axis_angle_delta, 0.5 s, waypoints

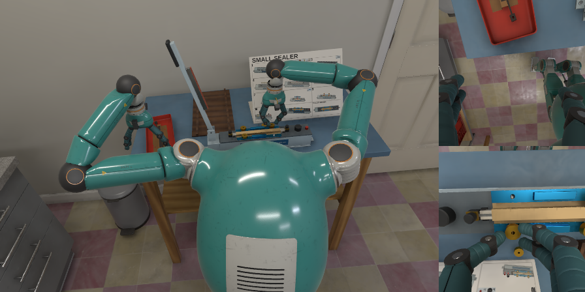R 428 -45 98, -1 1 -100, -19 98 1, 17, tips 0 -17 145, 12 17 146, -12 17 146. L 184 403 174, 0 0 -100, 0 -100 0, 126, tips 0 75 145, 12 -74 147, -12 -74 147. Base. Camera -548 11 826, 74 13 -66, 11 -99 -8

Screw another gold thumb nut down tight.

right position: 0.2 0.2 0.0; rotation: 0.01 -0.01 1.00 68.1; gripper: 1.6; thumb: 0.0 0.0 0.0; index: 0.0 0.1 0.0; middle: 0.0 0.0 0.0
left position: -0.1 0.1 0.0
base: 0.0 0.0 0.0
